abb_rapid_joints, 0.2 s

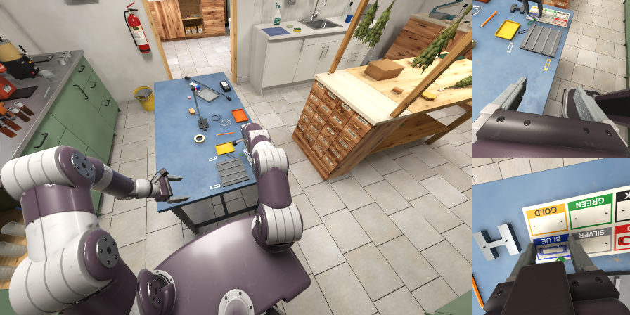R joints 21 70 31 29 -14 45 85, 560 -421 23, 3 -19 -98, -99 11 -5, 65. L joints 1 26 31 107 78 44 15, 405 42 183, 6 -68 -73, -100 0 -8, 94. Torso joints 798. Camera 10 -35 845, 53 -27 -80, -45 -89 0
T_ROB_R: MoveAbsJ [21.1,69.6,31.4,29.4,-13.7,44.8,84.8], vmax, fine, tool0;
T_ROB_R: g_MoveTo 65.4;
T_ROB_L: MoveAbsJ [1.0,26.4,31.2,107.1,78.3,43.9,15.0], vmax, fine, tool0;
T_ROB_L: g_MoveTo 94.0;
Set_torso [798.1];

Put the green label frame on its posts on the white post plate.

T_ROB_R: MoveAbsJ [21.0,67.5,32.1,30.5,-13.6,45.1,84.7], vmax, fine, tool0;
